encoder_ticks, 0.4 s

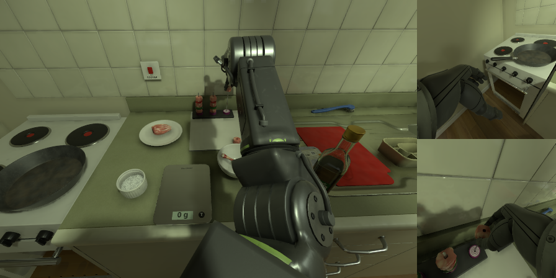R joints 134 47 142 49 -20 30 -111, 435 -801 164, 39 -9 -91, -24 -97 0, 16, tips 13 19 104, 12 57 105, 5 38 53, -9 36 47, -18 35 43. L joints 113 89 -96 125 87 -60 59, 459 294 211, 9 -46 -88, -98 -18 0, 72, tips 13 3 104, 18 -82 105, 4 -82 105, -11 -82 102, -23 -83 89. Torso joints 748. Base. Head -58 40. Camera 98 -72 498, 41 -65 -64, -85 -53 0
3573,2583,3661,2605,1816,2386,790,16,13,19,104,12,57,105,5,38,53,-9,36,47,-18,35,43,3336,3063,953,3472,3041,1368,2720,72,13,3,104,18,-82,105,4,-82,105,-11,-82,102,-23,-83,89,748,0,0,2048,1389,2502

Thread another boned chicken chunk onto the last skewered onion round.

3556,2582,3655,2617,1836,2364,787,1,13,30,102,14,45,102,5,37,53,-9,36,47,-18,34,43,3335,3063,952,3472,3040,1369,2721,72,13,3,104,18,-82,105,4,-83,105,-11,-82,102,-23,-83,89,748,0,0,2048,1390,2502
